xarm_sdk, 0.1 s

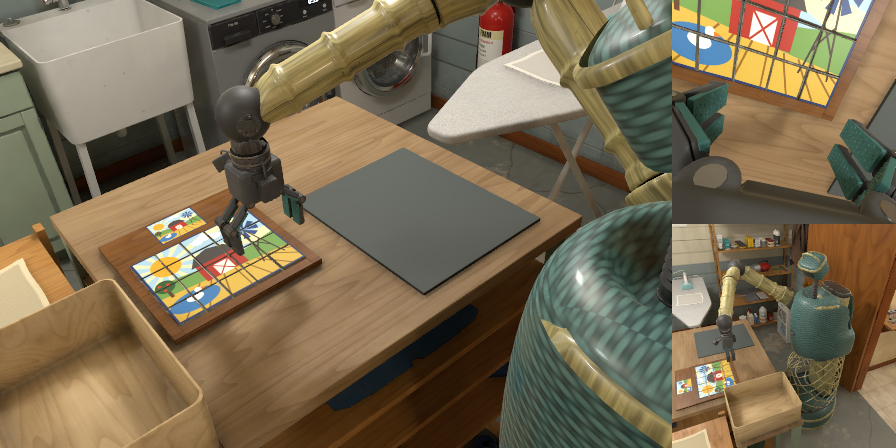R 691 88 119, 1 0 -100, -5 -100 0, 112. Base. Camera -112 534 794, 64 -48 -59, -65 -76 -8
arm.set_servo_cartesian([690.7, 88.0, 118.6, 179.9, -0.4, -2.6])
arm.set_gripper_position(849)
base.move(0.0, 0.0, 0.0)

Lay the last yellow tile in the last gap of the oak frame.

arm.set_servo_cartesian([663.3, 84.4, 152.6, 179.7, -0.1, -2.6])
arm.set_gripper_position(850)
